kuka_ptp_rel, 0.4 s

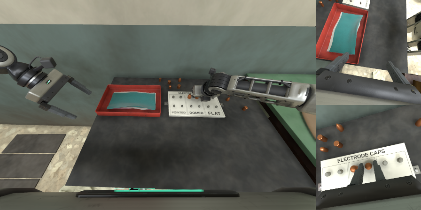R joints 71 52 -92 107 44 -64 69, 512 -221 31, 51 -1 -86, -2 -100 0, 28. L joints 91 83 -96 107 122 -73 -76, 369 295 145, -3 -57 -82, -100 6 0, 109. Torso joints 393. Base. Head 0 52. Camera 115 0 459, 61 0 -79, 0 -100 0

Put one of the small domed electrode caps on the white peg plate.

R: PTP_REL {A1 2.64, A2 1.00, A3 1.93, A4 2.25, A5 3.45, A6 -3.22, A7 -1.58}
